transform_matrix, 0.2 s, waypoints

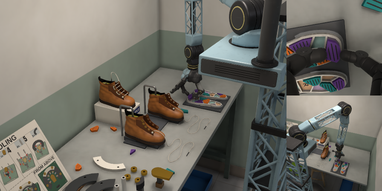R 445 -275 44, 5 0 -100, 99 -10 5, 22, tips 0 -25 158, 30 112 168, 0 20 161, -30 112 166. Camera -323 1329 945, 51 -74 -45, -83 -55 -3
matrix: 0.105 0.993 0.047 0.445 0.994 -0.105 -0.004 -0.275 0.001 0.048 -0.999 0.044; gripper: 0.022; thumb: 0.000 -0.025 0.158; index: 0.030 0.112 0.168; middle: 0.000 0.020 0.161; ring: -0.030 0.112 0.166

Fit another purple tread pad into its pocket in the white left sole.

matrix: 0.106 0.993 0.047 0.445 0.994 -0.106 0.000 -0.275 0.005 0.047 -0.999 0.043; gripper: 0.007; thumb: 0.000 -0.023 0.157; index: 0.030 0.117 0.163; middle: 0.000 0.015 0.158; ring: -0.030 0.112 0.167
